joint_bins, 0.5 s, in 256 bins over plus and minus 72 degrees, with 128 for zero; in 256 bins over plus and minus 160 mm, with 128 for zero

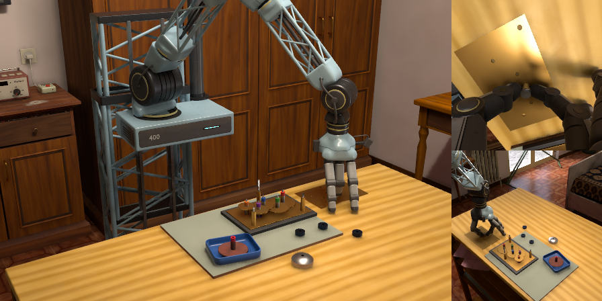R joints -17 36 14 105 -10 41 59, 632 309 24, -2 2 -100, 92 -39 -2, 10, tips 0 -19 174, 30 103 173, 0 14 176, -30 100 174. Torso joints 469. Camera 1799 -636 699, -83 43 -35, 46 89 -1

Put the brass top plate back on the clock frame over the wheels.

130 128 129 127 130 131 126 0 128 128 128 128 122 131 128 128 128 128 126 129 128
